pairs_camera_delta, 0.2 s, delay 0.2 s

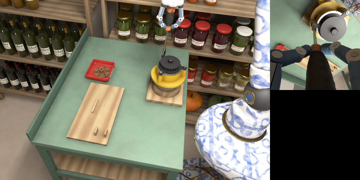R 138 -271 1005, -5 72 69, -1 69 -72, 18, tips 0 -14 146, 17 9 145, -16 9 145. Base. Camera 879, 3 -68 -73

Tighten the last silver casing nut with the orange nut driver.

position x=-1 y=+4 z=+5 rotation rx=-0.1 ry=+0.7 rz=+0.9 grip=-15 thumb thumb_x=+0 thumb_y=+5 thumb_z=-2 index index_x=-27 index_y=-5 index_z=-15 middle middle_x=+27 middle_y=-7 middle_z=-16 | base forward=+0 left=+0 turn_left=+0.0
